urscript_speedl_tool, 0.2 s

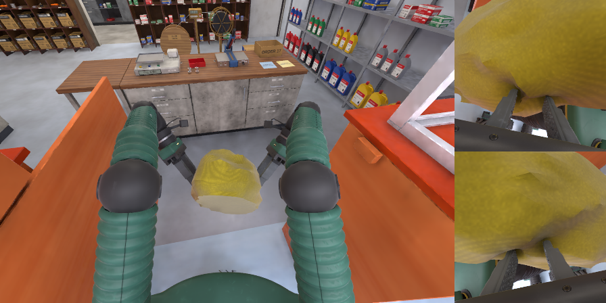R 104 507 338, -54 73 -43, 0 51 86, 43. L -109 506 343, 54 73 -41, 2 -50 -87, 42. Base. Head 0 47. Camera 1497, 0 73 68, 100 0 0

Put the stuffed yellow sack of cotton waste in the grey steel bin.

speedl(in_tool([0.000, 0.000, 0.000, 0.00, 0.00, 0.00]), a=5) # right
rq_move(164) # right
speedl(in_tool([0.002, 0.000, 0.001, 0.00, 0.00, 0.00]), a=5) # left
rq_move(164) # left
set_base([0.329, 0.012, 0.08])
set_head([0.00, 0.00])
